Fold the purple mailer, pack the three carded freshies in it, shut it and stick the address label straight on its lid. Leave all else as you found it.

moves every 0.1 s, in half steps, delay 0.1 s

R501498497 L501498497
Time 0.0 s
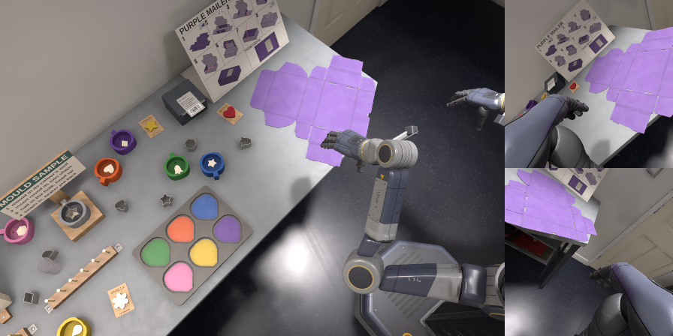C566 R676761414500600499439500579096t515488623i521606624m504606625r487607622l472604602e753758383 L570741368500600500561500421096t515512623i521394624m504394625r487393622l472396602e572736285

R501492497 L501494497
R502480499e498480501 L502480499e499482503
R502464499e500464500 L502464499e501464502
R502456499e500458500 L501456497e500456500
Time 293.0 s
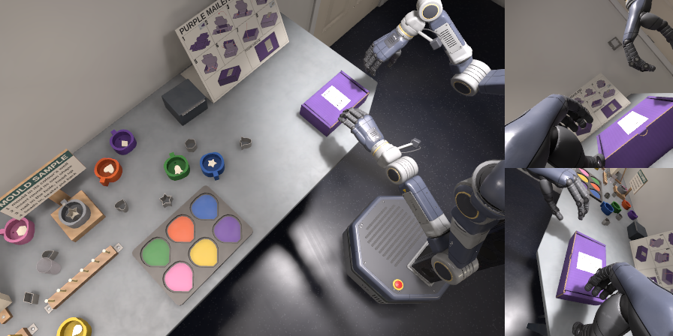C566 R614755460509600504410510458050t515514624i521579625m504579625r488580621l472582610e683749445 L583763408462571559539571441050t515486624i521421626m504421625r487420621l473418610e647767295

hold
R502500499
hold
hold
hold
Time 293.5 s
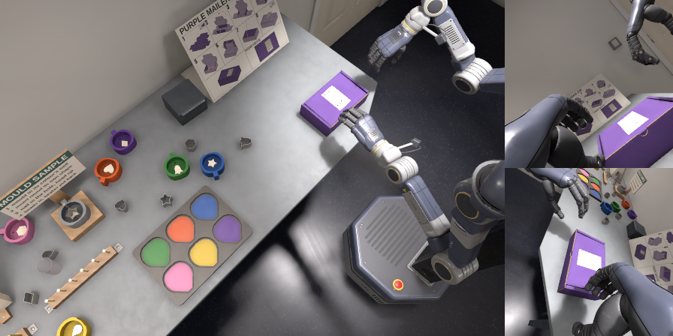C566 R615754461509599504410510458050t515514624i521579625m504579625r488580621l472582610e684749445 L583763408462571559539571441050t515486624i521421626m504421625r487420621l473418610e647767296

R502498499
R502498499500498500500
hold
hold
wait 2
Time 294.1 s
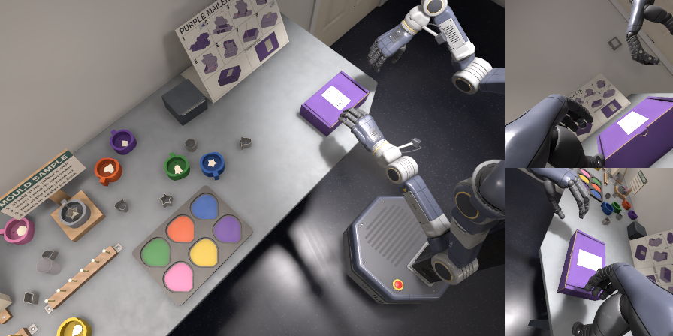C566 R615754461509599504410510457050t515514624i521579625m504579625r488580621l472582610e684749446 L583763408462571559539571441050t515486624i521421626m504421625r487420621l473418610e647767295

hold
hold
hold
hold
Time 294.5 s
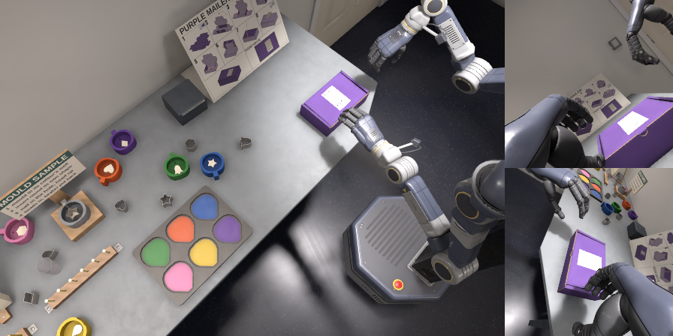C566 R615754461509599504410510457050t515514624i521579625m504579625r488580621l472582610e684749446 L583763408462571559539571441050t515486624i521421626m504421625r487420621l473418610e647767295

hold
hold
hold
hold
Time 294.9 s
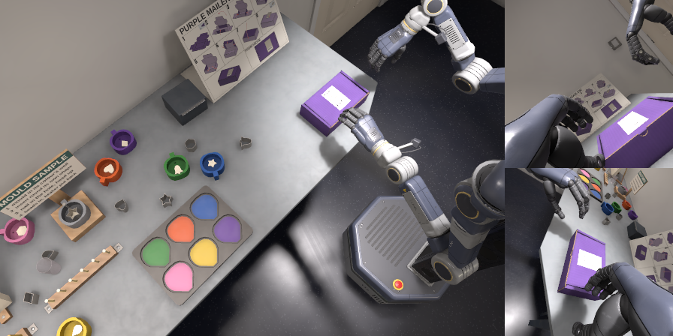C566 R615754461509599504410510457050t515514624i521579625m504579625r488580621l472582610e684749446 L583763408462571559539571441050t515486624i521421626m504421625r487420621l473418610e647767295

done
